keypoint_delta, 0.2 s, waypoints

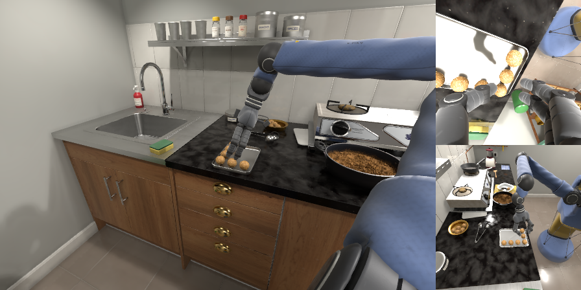R 60 346 659, -35 93 -13, -9 -17 -98, 45, tips 0 -34 176, 15 33 178, -15 33 178. Base. Head -43 26. Camera 422, 0 44 90, 100 0 0

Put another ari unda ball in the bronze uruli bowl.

R500527500499499492501503509t500504500i500495500m500495500 B500500500 E501501
